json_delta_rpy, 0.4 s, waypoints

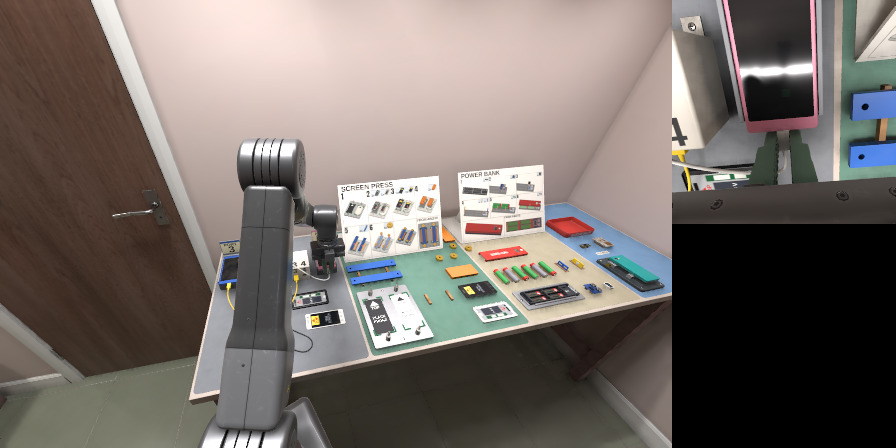R 488 -372 849, 0 0 -100, -34 -94 0, 11. Base. Camera -94 -48 1516, 70 -43 -58, -52 -85 0

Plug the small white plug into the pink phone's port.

{"arm": {"position": {"x": 0.5, "y": 0.4, "z": -0.1}, "rotation": {"roll": 0.0, "pitch": -0.1, "yaw": 0.3}, "grip": 0.23}}
